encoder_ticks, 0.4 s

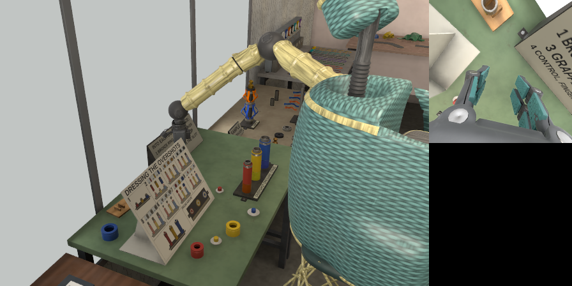R joints 106 25 42 84 -66 -53 3, 843 -179 129, -1 -1 -100, 66 -75 0, 56. Torso joints 832. Base. Camera -237 1031 1064, 52 -71 -47, -81 -59 0
3259,2338,2522,3002,1294,1441,2078,56,832,0,0,2048

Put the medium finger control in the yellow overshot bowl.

3213,2221,2505,2870,1380,1454,2423,56,831,0,0,2048
